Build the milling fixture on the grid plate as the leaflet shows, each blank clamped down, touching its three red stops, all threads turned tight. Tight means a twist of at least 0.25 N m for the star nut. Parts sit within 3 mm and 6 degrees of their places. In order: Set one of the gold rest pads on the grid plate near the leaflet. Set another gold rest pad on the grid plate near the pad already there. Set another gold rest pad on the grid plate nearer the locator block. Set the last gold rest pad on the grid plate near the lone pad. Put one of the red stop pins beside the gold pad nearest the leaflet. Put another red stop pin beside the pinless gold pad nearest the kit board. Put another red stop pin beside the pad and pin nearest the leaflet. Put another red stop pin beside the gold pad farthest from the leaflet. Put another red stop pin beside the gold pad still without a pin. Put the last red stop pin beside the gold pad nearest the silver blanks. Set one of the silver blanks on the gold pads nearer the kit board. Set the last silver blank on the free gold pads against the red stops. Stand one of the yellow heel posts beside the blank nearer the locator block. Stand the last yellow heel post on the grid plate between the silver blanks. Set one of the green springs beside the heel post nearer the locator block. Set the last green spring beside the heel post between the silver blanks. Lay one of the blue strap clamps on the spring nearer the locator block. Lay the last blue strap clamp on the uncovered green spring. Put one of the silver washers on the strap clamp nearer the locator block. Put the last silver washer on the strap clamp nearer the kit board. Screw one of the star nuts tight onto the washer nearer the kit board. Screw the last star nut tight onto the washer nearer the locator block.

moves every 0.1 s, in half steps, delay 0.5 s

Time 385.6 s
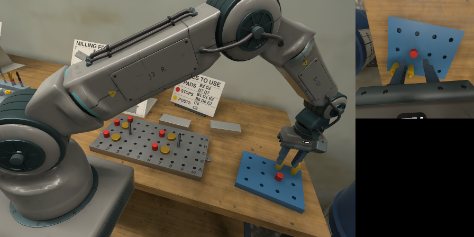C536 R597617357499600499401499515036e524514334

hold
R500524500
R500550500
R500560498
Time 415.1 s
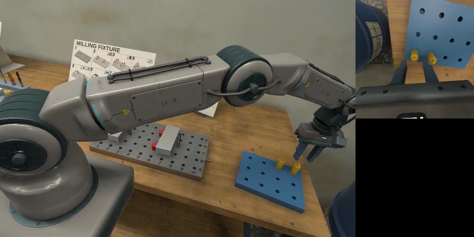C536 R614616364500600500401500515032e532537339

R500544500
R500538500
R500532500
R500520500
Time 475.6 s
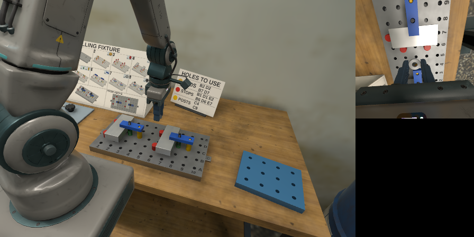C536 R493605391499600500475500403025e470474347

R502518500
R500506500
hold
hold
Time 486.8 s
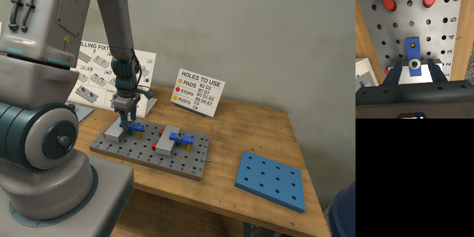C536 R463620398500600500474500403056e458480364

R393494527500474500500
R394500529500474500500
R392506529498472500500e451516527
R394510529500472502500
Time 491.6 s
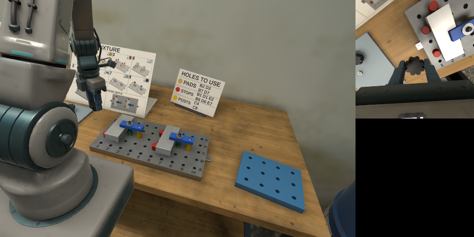C536 R432609407500600501580500440040e452477361

R529536493
R510530498
R500518500
hold
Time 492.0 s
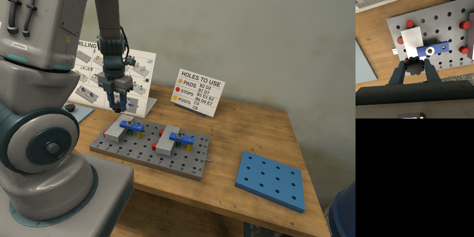C536 R455605401500600500594500465040e465474351

hold
hold
R500506500
R500514500
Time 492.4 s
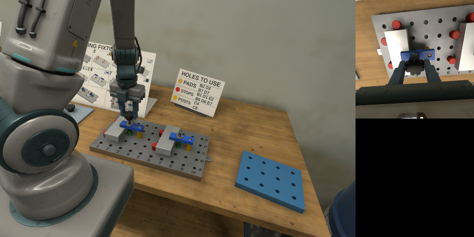C536 R463612398500600500597500474040e470477354

R500516500500498502500
R500512500
R500508500
R500506498
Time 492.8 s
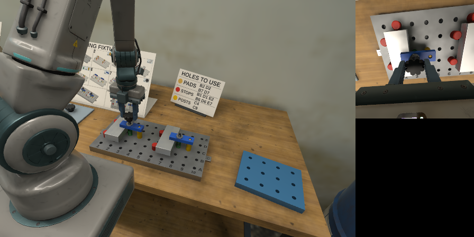C536 R463613399500600500597500474040e470478355

hold
hold
R500506498500546500500e476498510
R500506498500592500500
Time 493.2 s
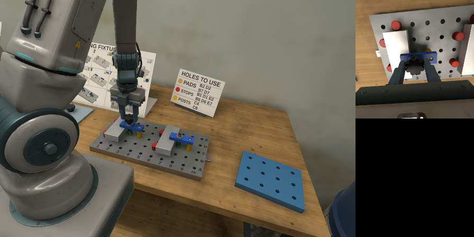C536 R463615399500600500597500475040e471479357

R500506498500616500500
R500506498500618500500
R498506499500618500500
R498506499500618502500
R498506499500618502500
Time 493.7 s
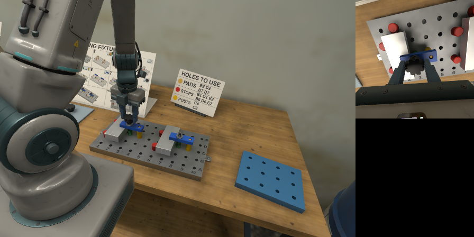C536 R463615399500600500590500456040e469479358

R498506499500616502500
R498506500500616502500
R498506500500618502500
R496506501500618502500e462504514
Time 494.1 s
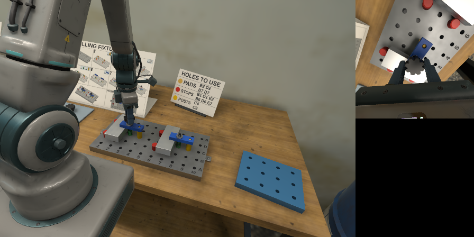C536 R463615399500600500528500404040e461477359

R496506501500618502500
R496508501500618502500
R496508501500616502500
R499508502500616502500
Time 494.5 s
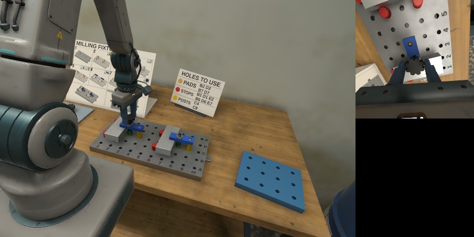C536 R463615398501600500448500415040e455477361

R499508502500618502500
R499508502502618501500
R499508502502618501500e463512515
R499508502502618501500
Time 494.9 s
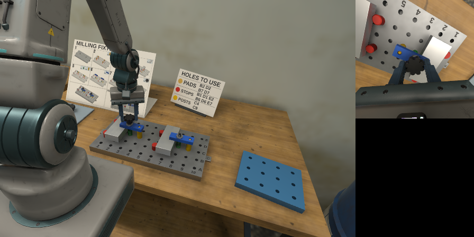C536 R463615398501600499402501482040e447478363

R498508500502618501500
R498508500502618501500
R498508500502618501500
R498508500502616501500
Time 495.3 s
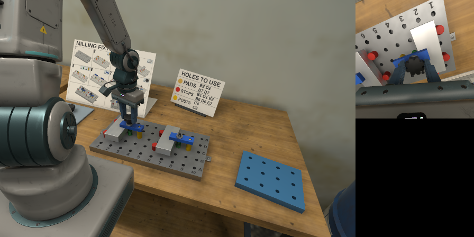C536 R463615398501600499420501560040e440479365

R498508500502616501500
R498508500502618501500e457524517
R498508500500618502500
R498508499500618502500
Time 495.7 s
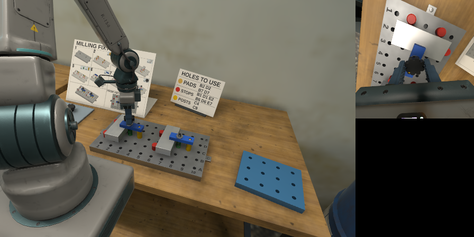C536 R463615399501600499491501600040e431481367

R498510499500618500500
R498510499500618500500
R498510499500616502500e455536517
R498510499500616502500
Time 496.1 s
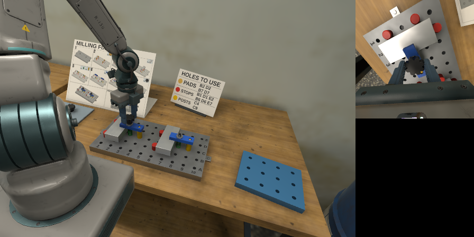C536 R463615399500600499567500574040e422484369

R498510499500618502500
R495510497499618502500
R495510497499610502500
R496510499499572502500
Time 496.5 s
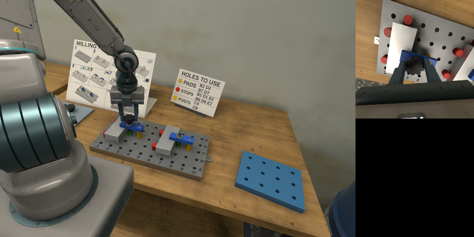C536 R463615399500600500600500500040e413489372

hold
hold
hold
R496510499500500502514
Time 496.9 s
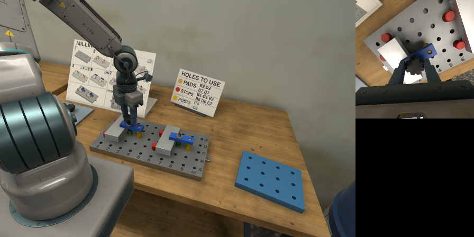C536 R463615399501600500568500427040e404496374

hold
hold
hold
R500498500500476500500e504498499
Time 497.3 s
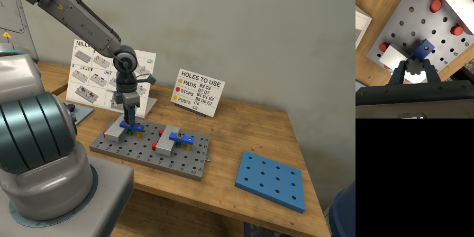C536 R463615399501600500551500414040e401498374

R500498500500432500500
R500498500500398500500
R502496500500386500500
R502496500500384500500e539468490
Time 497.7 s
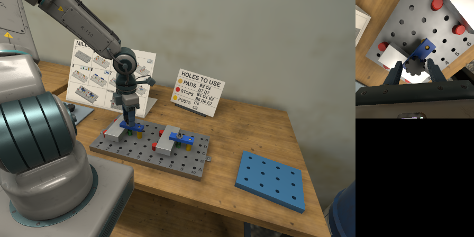C536 R463616399500600500551500414054e402499375

R500498500502384500500
R500500502502384500500
R500500500500384500500
R500500500500384500500
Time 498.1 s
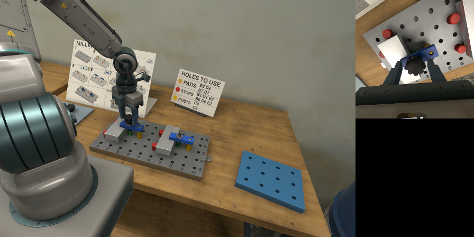C536 R463616399500600500587500450054e405496374

R500500500502384500500
R502498500502386500500
R502498500500386498500e536484489
R500500500500384498500
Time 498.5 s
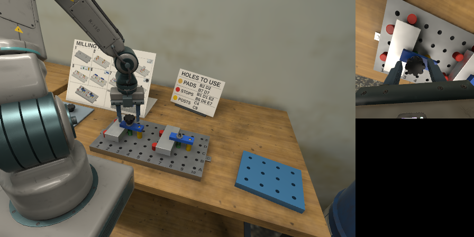C536 R463616399500600500595500531054e414489372

R498500500500384500500
R502498500500384500500
R502500500500384500500
R500500500500386500500
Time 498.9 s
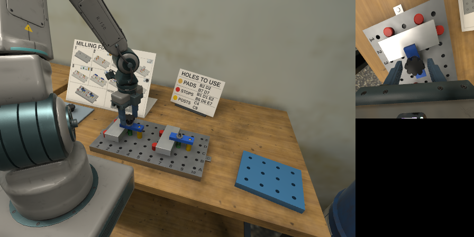C536 R463616399500600500542500591054e424484369

R500500500500386500500
R500500500502386500500
R500500500502384500500
R500500500500384498500e529496493
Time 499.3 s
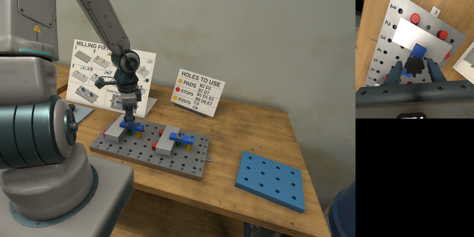C536 R463616399500600500460500592054e433481367

R500498500500386498500
R500500500500386500500
R502500500500384500500
R502500500500384500500
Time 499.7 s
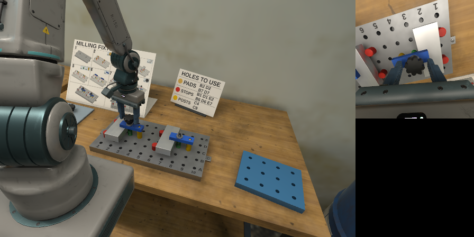C536 R463616399500600500406500533054e441479365

R500500500500386498500
R500500500502386500500
R500500500502386500500e527500493
R502500500500386500500
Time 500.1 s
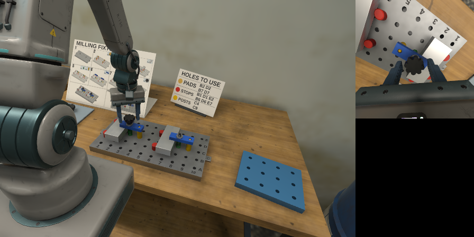C536 R463616399500600500412500452054e448478363

R500500500500384498500
R500500500500384498500
R500500498500384500500
R500500500500386500500
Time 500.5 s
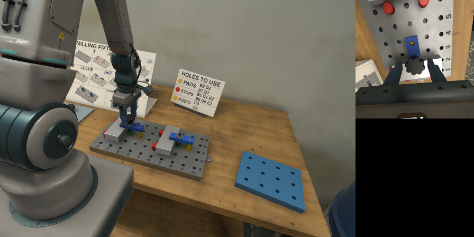C536 R463616399500600500476500403054e456478361

R502500500500386500500
R502498500500410500500
R500500500500454500500
hold
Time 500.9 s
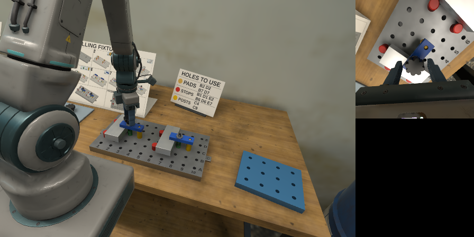C536 R463616399500600500556500417054e462478360

hold
hold
R500498500500500500472
hold
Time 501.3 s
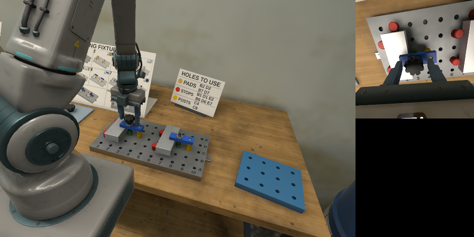C536 R463616399500600500596500473054e470479358

R500500500
hold
R502500500500526500500
R502500500500570500500
